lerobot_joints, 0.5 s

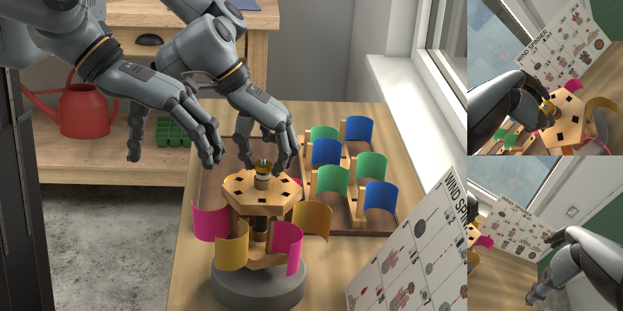R joints 53 123 -59 134 -108 30 -131, 466 -295 379, 22 1 -98, 97 6 22, 96, tips 17 -13 122, 29 106 123, 6 107 125, -18 107 121. L joints 45 22 -65 110 12 -97 81, 513 -56 250, 2 0 -100, -100 -6 -2, 29, tips 16 -24 124, 26 -70 124, 6 -69 125, -13 -40 66. Torso joints 780. Base. Camera 828 -1047 812, -31 83 -47, 93 36 2
{"right_j1.pos": 52.8, "right_j2.pos": 123.5, "right_j3.pos": -58.6, "right_j4.pos": 134.2, "right_j5.pos": -107.9, "right_j6.pos": 29.7, "right_j7.pos": -131.3, "right_grip.pos": 100, "right_thumb_x.pos": 16.9, "right_thumb_y.pos": -12.8, "right_thumb_z.pos": 121.9, "right_index_x.pos": 29.1, "right_index_y.pos": 106.0, "right_index_z.pos": 123.5, "right_middle_x.pos": 5.6, "right_middle_y.pos": 107.0, "right_middle_z.pos": 124.6, "right_ring_x.pos": -18.0, "right_ring_y.pos": 106.8, "right_ring_z.pos": 121.1, "left_j1.pos": 45.0, "left_j2.pos": 22.3, "left_j3.pos": -64.9, "left_j4.pos": 109.5, "left_j5.pos": 12.3, "left_j6.pos": -96.6, "left_j7.pos": 81.3, "left_grip.pos": 31, "left_thumb_x.pos": 16.2, "left_thumb_y.pos": -23.7, "left_thumb_z.pos": 123.7, "left_index_x.pos": 25.6, "left_index_y.pos": -70.2, "left_index_z.pos": 124.4, "left_middle_x.pos": 5.6, "left_middle_y.pos": -69.2, "left_middle_z.pos": 124.5, "left_ring_x.pos": -13.1, "left_ring_y.pos": -40.1, "left_ring_z.pos": 66.3, "t1.pos": 779.7, "forward.pos": 0.0, "left.pos": 0.0, "turn_left.pos": 0.0}

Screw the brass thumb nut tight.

{"right_j1.pos": 52.7, "right_j2.pos": 123.6, "right_j3.pos": -58.7, "right_j4.pos": 134.3, "right_j5.pos": -107.8, "right_j6.pos": 29.4, "right_j7.pos": -131.3, "right_grip.pos": 100, "right_thumb_x.pos": 16.8, "right_thumb_y.pos": -12.7, "right_thumb_z.pos": 121.9, "right_index_x.pos": 29.1, "right_index_y.pos": 105.9, "right_index_z.pos": 123.5, "right_middle_x.pos": 5.6, "right_middle_y.pos": 107.0, "right_middle_z.pos": 124.6, "right_ring_x.pos": -18.0, "right_ring_y.pos": 106.8, "right_ring_z.pos": 121.1, "left_j1.pos": 45.3, "left_j2.pos": 20.0, "left_j3.pos": -65.2, "left_j4.pos": 107.6, "left_j5.pos": 10.8, "left_j6.pos": -100.2, "left_j7.pos": 84.7, "left_grip.pos": 23, "left_thumb_x.pos": 17.3, "left_thumb_y.pos": -23.4, "left_thumb_z.pos": 123.6, "left_index_x.pos": 25.3, "left_index_y.pos": -65.2, "left_index_z.pos": 124.4, "left_middle_x.pos": 5.6, "left_middle_y.pos": -59.9, "left_middle_z.pos": 124.7, "left_ring_x.pos": -13.2, "left_ring_y.pos": -40.4, "left_ring_z.pos": 65.8, "t1.pos": 779.7, "forward.pos": -0.1, "left.pos": 0.0, "turn_left.pos": 0.0}
